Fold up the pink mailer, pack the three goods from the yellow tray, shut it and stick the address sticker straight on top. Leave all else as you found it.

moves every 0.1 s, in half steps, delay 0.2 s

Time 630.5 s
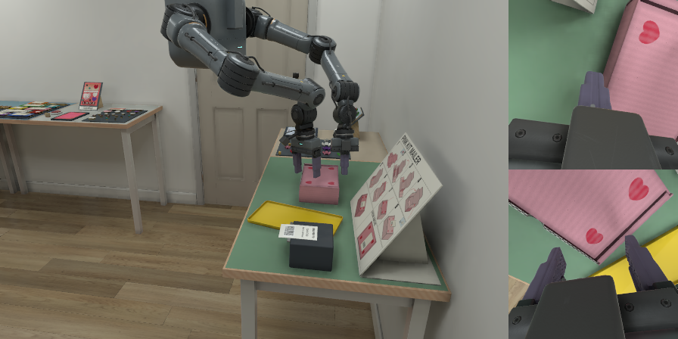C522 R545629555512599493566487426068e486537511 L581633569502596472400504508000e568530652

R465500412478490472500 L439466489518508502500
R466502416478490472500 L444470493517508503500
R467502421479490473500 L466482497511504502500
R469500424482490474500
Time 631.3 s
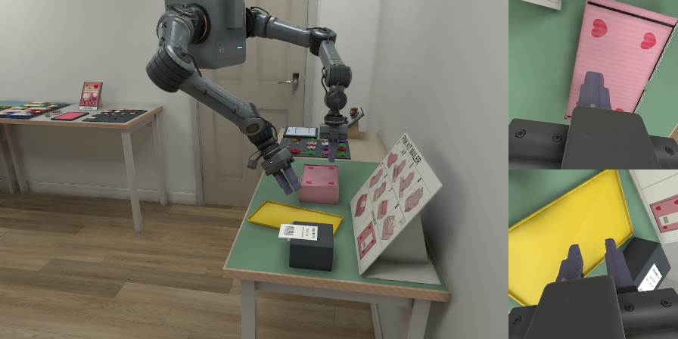C522 R530629519553579469560440448030e445529493 L568621567499599486401501514000e567523644

R468498415477490470500e449516507
R465496415477488470500
R463496416477488470500
R465494415475490468500
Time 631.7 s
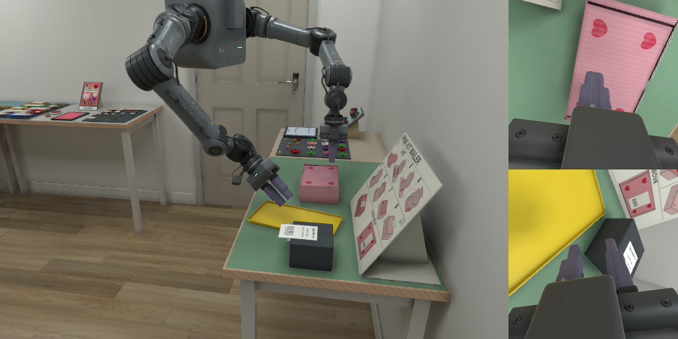C522 R522628501569561462549421462030e432530493 L568621567499599486401500514000e567523644

R465496419478490469500e484536516
R464496420478490469500
R467496435481492477500
R487496470
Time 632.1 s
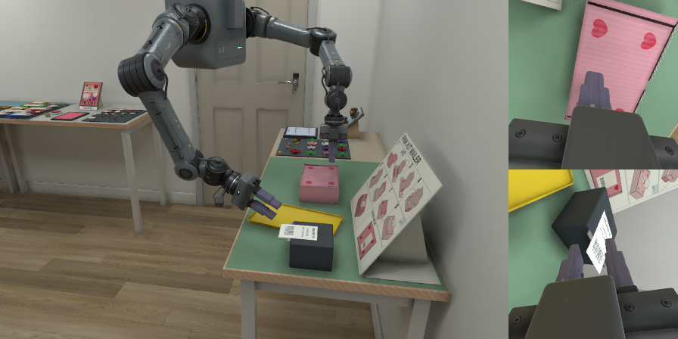C522 R514628483584537460532407481030e427535495 L568621567499599486401500514000e567523644

R499498491498500497500
hold
hold
hold
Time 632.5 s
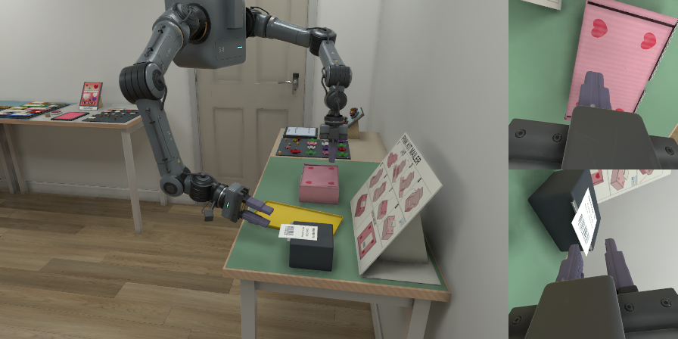C522 R510627474589524461522403490030e427540497 L568621567499599486401501514000e567523644

R512520496495502489500
R524536493490502478500
R531532495492500481500e529580545
R529518489496502491500
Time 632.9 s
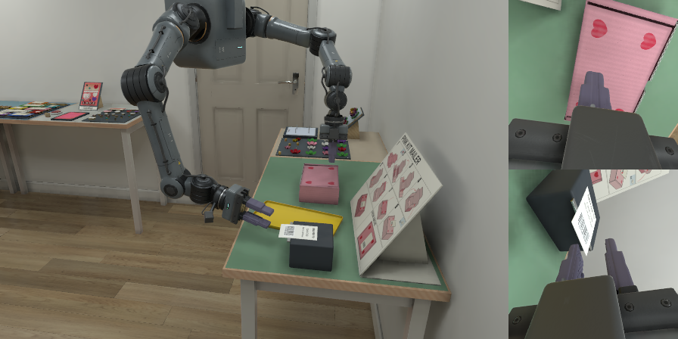C522 R511628473589521459519402492030e429544499 L568621567498599486401500514000e567523644

R527508483499502496500
R530502487
R519500492500500500500
hold
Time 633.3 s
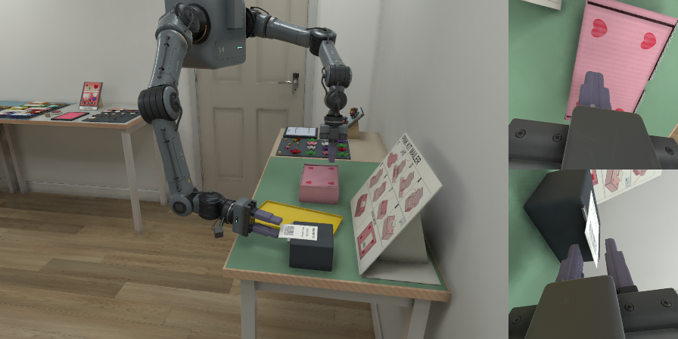C522 R517633471590510458509401495030e435556506 L568621567499599486401500514000e567523644

hold
R500500500500500500470
hold
hold
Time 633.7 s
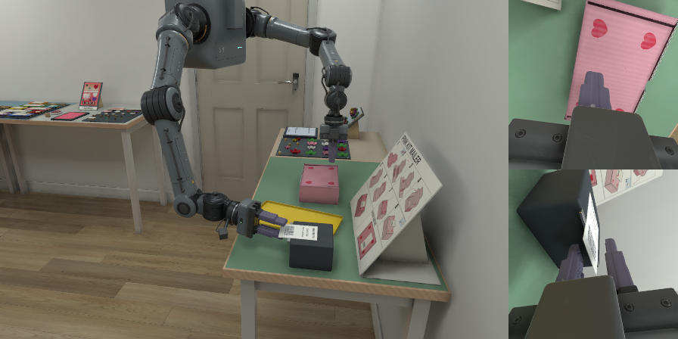C522 R520633470590510458509401495030e436557507 L568621567499599486401500514000e567523644

hold
hold
hold
R498496501
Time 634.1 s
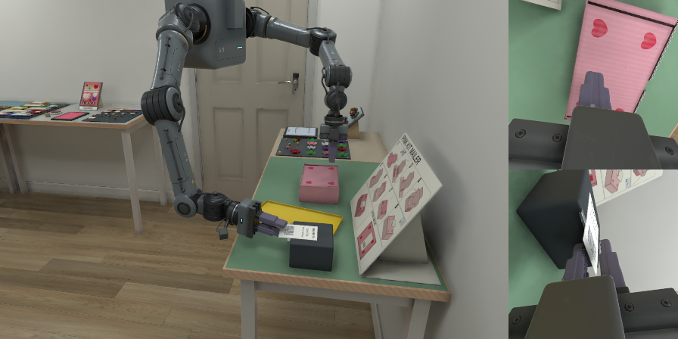C522 R520633470590510459509401496012e436557507 L568621567499599486401500514000e567523644

R497474507
R497456519
R508464550
R524482583
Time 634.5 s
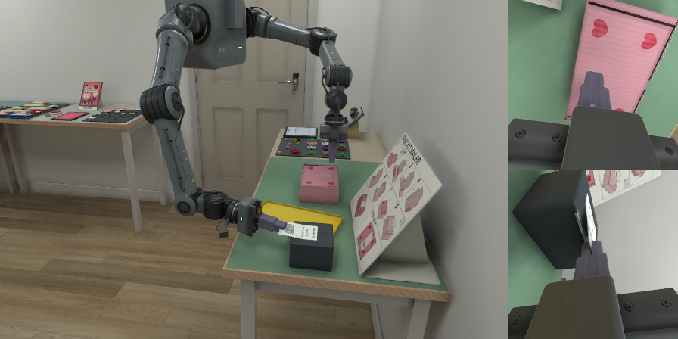C522 R520631470590510458509401496000e435554505 L568621567499599486401501514000e567523644

R534496601500500500500
R531500600e504528519
R532500597e498536526
R530500599e496542532
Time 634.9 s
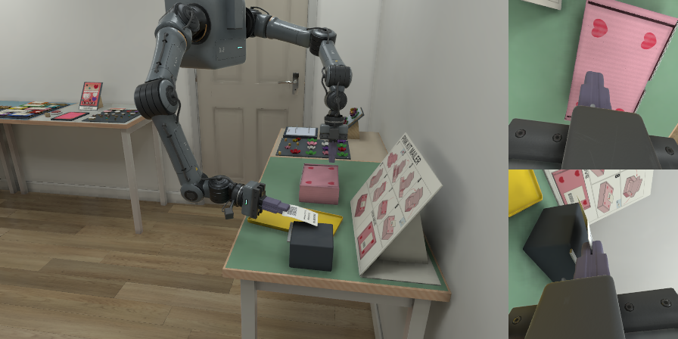C522 R524626486590511458510401495000e434552503 L568621567499599486401500514000e567523644

R531500600e491546540
R531500600e491550546
R533500599e497552551
R533500599e502552555
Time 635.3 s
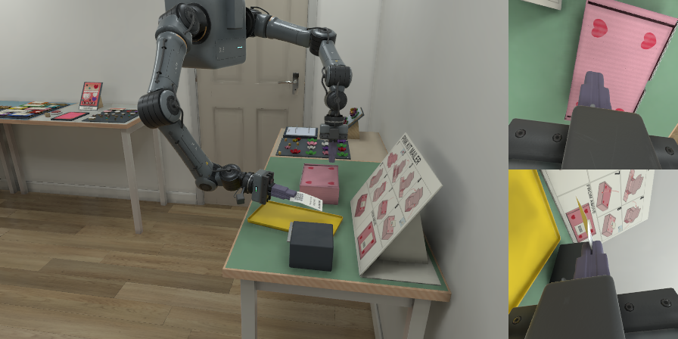C522 R531626508590511458510401496000e432561510 L568621567499599486401500514000e567523644

R532500597e504552561
R530500599e503552567
R530500599e509548572
R531500600e511544578
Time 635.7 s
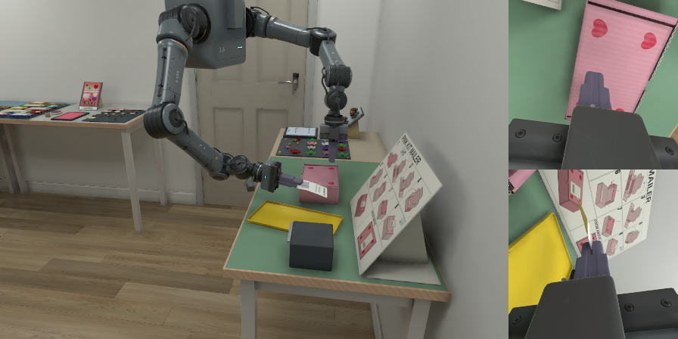C522 R538626530590511458510401496000e432572523 L568621567499599486401500514000e567523644

R533500599e515542580
R530502599
R530500599e524532583
R530500591e518526585
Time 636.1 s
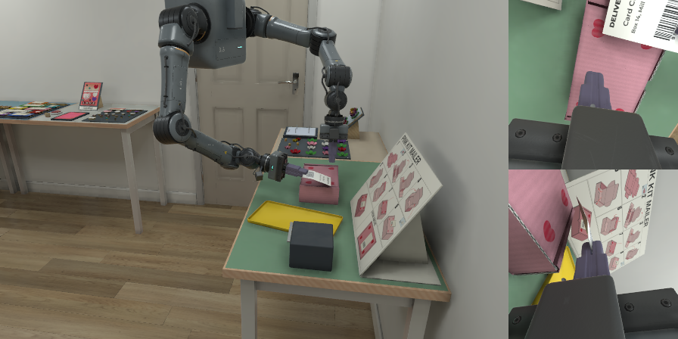C522 R545626552590511458510401496000e435582539 L568621567499599486401500514000e567523644

R519500558
hold
hold
R500500497500500500500
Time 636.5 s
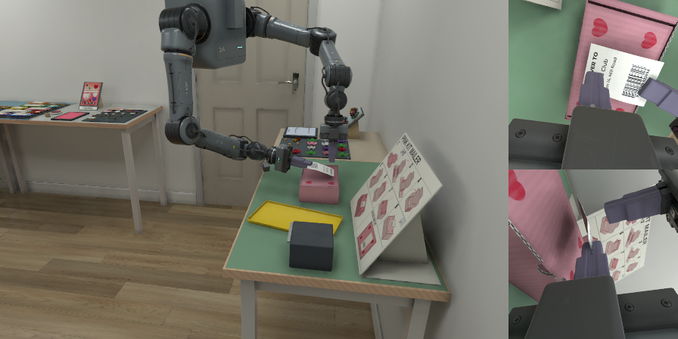C522 R551626571590511458510401495000e439588555 L568621568499599486401500514000e567523644

R501502502 L501506502
R501510502501500502500 L498534501501504502500
R502520503502500503500 L494562502501506502500
R502526503502500503500 L494562502500504500500
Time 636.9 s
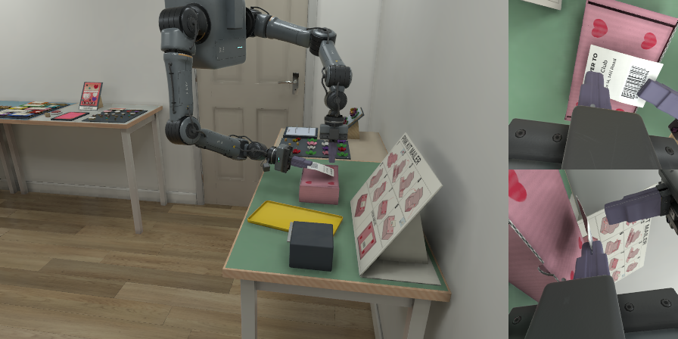C522 R551626571590511458510401496000e439588556 L568622567499599486401501514000e567524644

R503526505502500503500 L497546502
R504516502 L500530500500502500500
R501504502501500502514 L500522500e493506493
R500496500
